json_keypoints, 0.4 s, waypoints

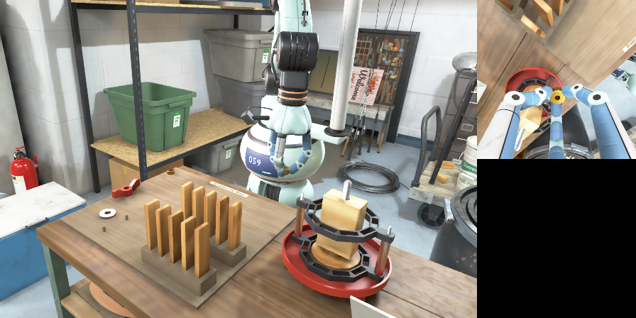R 481 306 225, -1 -1 -100, -98 -17 1, 18, tips 0 -16 146, 16 9 146, -14 8 146. Base. Camera 1121 646 549, -74 -54 -39, -60 80 4
{"arm": {"points": [481.6, 307.2, 345.0, 499.5, 309.1, 224.9, 462.5, 302.5, 225.1], "thumb": [0.0, -16.1, 146.1], "index": [16.0, 8.8, 146.2], "middle": [-13.9, 7.9, 145.6]}, "base": [0.0, 0.0, 0.000]}

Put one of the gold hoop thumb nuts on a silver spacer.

{"arm": {"points": [467.0, 350.7, 317.2, 477.2, 352.8, 197.1, 454.6, 347.8, 197.3], "thumb": [0.0, -2.3, 139.5], "index": [-2.4, -2.7, 135.2], "middle": [4.0, -1.8, 135.3]}, "base": [0.0, 0.4, 0.000]}
